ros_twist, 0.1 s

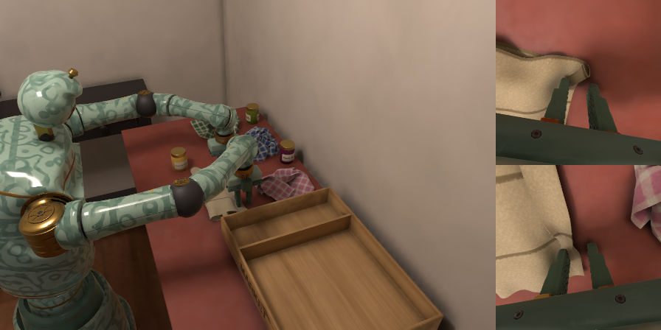R 640 -88 17, 0 -1 -100, 100 1 0, 24. L 645 106 19, 0 0 -100, 100 -1 0, 24. Base. Camera 308 -1020 906, 28 75 -60, 93 -35 -1

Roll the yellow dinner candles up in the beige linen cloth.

right_twist: {linear: {x: 0.043, y: 0.002, z: 0.001}, angular: {x: 0.00, y: 0.00, z: 0.00}}
right_gripper: {position: 0.024}
left_twist: {linear: {x: 0.046, y: 0.000, z: 0.003}, angular: {x: 0.00, y: 0.00, z: 0.00}}
left_gripper: {position: 0.024}
cmd_vel: {linear: {x: 0.000, y: 0.000}, angular: {z: 0.00}}
